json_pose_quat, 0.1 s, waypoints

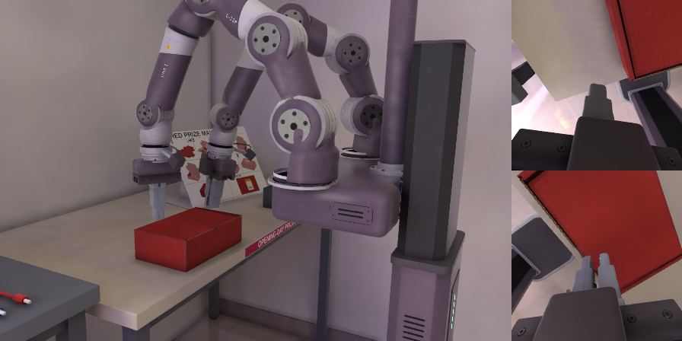R 384 27 140, 16 2 -99, 92 -36 14, 10. L 397 217 153, -1 0 -100, -50 -87 0, 0. Base. Camera -274 950 435, 49 -85 -18, -87 -50 2
{"right": {"position": [0.384, 0.027, 0.140], "rotation": [0.037, 0.821, 0.565, 0.071], "gripper": 0.010}, "left": {"position": [0.397, 0.217, 0.153], "rotation": [0.000, 0.966, -0.257, -0.003], "gripper": 0.000}, "base": [0.000, 0.000, 0.000]}

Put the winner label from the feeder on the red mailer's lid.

{"right": {"position": [0.377, -0.039, 0.140], "rotation": [0.051, 0.802, 0.588, 0.094], "gripper": 0.014}, "left": {"position": [0.397, 0.217, 0.152], "rotation": [0.001, 0.966, -0.258, -0.002]}, "base": [-0.001, 0.001, 0.000]}
